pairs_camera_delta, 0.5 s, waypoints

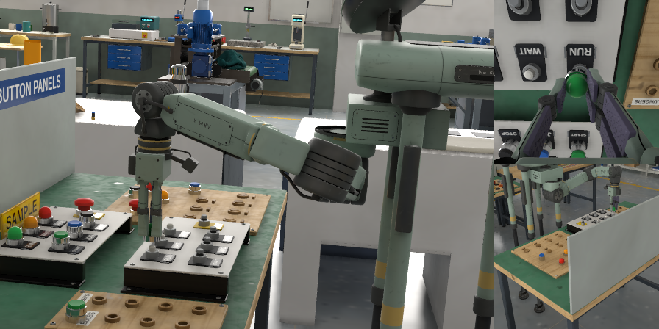R -185 117 1500, -5 97 22, -12 21 -97, 26. Base. Camera 532, 6 -98 -20

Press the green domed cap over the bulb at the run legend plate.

position x=+0 y=+16 z=-1 rotation rx=-0.5 ry=+0.0 rz=+0.3 grip=-26
